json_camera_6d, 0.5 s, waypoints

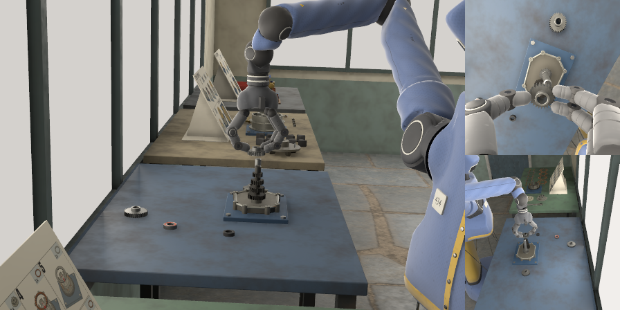R 65 -12 1859, -2 98 22, 97 -3 22, 34, tips 0 -30 159, 15 26 161, -15 26 161. Base. Camera 567, 3 -97 -22
{"arm": {"position": [0.065, -0.012, 1.859], "rotation": [-0.226, -0.215, 0.950, 0.974, -0.032, 0.224], "gripper": 0.034, "thumb": [0.000, -0.030, 0.159], "index": [0.015, 0.026, 0.161], "middle": [-0.015, 0.026, 0.161]}, "base": [0.000, 0.000, 0.000]}

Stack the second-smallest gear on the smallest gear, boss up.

{"arm": {"position": [0.071, -0.013, 1.876], "rotation": [-0.224, -0.223, 0.949, 0.974, -0.034, 0.222], "gripper": 0.019, "thumb": [0.000, -0.021, 0.155], "index": [0.015, 0.018, 0.157], "middle": [-0.015, 0.018, 0.157]}, "base": [0.000, 0.000, 0.000]}
